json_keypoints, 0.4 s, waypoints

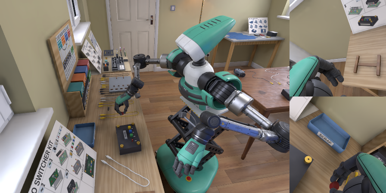R 509 -123 104, 1 0 -100, 99 -15 1, 9, tips 14 34 124, 24 57 125, 7 58 125, -10 43 56, -22 42 51. L 420 432 205, 1 0 -100, -92 -39 -1, 25, tips 15 -27 125, 24 -67 126, 6 -67 126, -10 -41 66, -21 -39 60. Base. Camera 713 768 805, -31 -78 -54, -93 37 1
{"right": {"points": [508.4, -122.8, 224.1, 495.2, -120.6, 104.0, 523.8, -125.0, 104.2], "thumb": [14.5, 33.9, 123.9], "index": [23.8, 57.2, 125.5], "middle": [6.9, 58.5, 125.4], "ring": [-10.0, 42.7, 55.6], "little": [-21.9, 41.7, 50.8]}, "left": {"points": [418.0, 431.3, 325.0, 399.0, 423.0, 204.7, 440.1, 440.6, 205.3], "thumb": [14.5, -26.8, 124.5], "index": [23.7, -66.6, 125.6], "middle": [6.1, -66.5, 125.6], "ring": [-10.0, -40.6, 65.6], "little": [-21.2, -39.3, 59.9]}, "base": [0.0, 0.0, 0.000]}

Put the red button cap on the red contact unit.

{"right": {"points": [511.6, 24.0, 223.3, 502.4, 26.0, 103.3, 522.2, 23.2, 103.4], "thumb": [16.4, 51.8, 117.9], "index": [21.9, 48.8, 122.3], "middle": [5.9, 48.5, 120.4], "ring": [-10.1, 42.6, 55.7], "little": [-21.4, 41.2, 51.1]}, "left": {"points": [418.3, 431.4, 325.2, 399.1, 423.0, 204.9, 440.4, 440.6, 205.5], "thumb": [14.4, -26.8, 124.3], "middle": [6.2, -66.9, 125.7], "ring": [-10.0, -40.7, 65.5], "little": [-21.0, -39.3, 59.9]}}
